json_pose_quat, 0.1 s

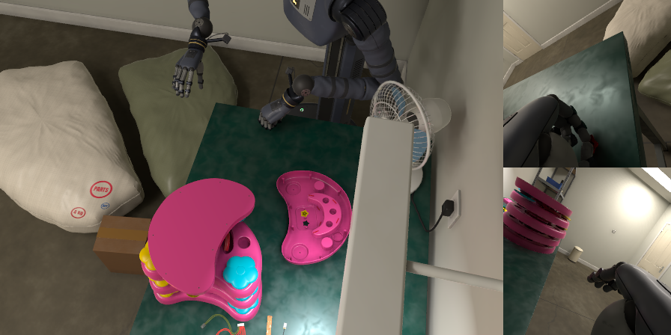R 524 -53 146, 33 43 -84, 69 49 52, 96, tips 15 -12 123, 21 106 124, 4 106 125, -12 107 122, -28 105 102. L 319 126 4, 1 0 -100, -95 31 -1, 0, tips 17 -38 106, 19 -53 107, 7 -44 74, -9 -40 66, -21 -39 59. Camera 883 983 1303, -26 -48 -84, -85 52 -3
{"right": {"position": [0.524, -0.053, 0.146], "rotation": [0.058, 0.421, 0.862, 0.275], "gripper": 0.096, "thumb": [0.015, -0.012, 0.123], "index": [0.021, 0.106, 0.124], "middle": [0.004, 0.106, 0.125], "ring": [-0.012, 0.107, 0.122], "little": [-0.028, 0.105, 0.102]}, "left": {"position": [0.319, 0.126, 0.004], "rotation": [0.001, -0.585, 0.811, -0.003], "gripper": 0.000, "thumb": [0.017, -0.038, 0.106], "index": [0.019, -0.053, 0.107], "middle": [0.007, -0.044, 0.074], "ring": [-0.009, -0.040, 0.066], "little": [-0.021, -0.039, 0.059]}}

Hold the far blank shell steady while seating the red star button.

{"right": {"index": [0.021, 0.105, 0.124], "ring": [-0.012, 0.106, 0.122]}, "left": {"position": [0.319, 0.126, 0.002], "rotation": [0.001, -0.585, 0.811, -0.002], "thumb": [0.017, -0.039, 0.105], "index": [0.019, -0.052, 0.107], "middle": [0.006, -0.043, 0.074], "ring": [-0.010, -0.039, 0.066]}}
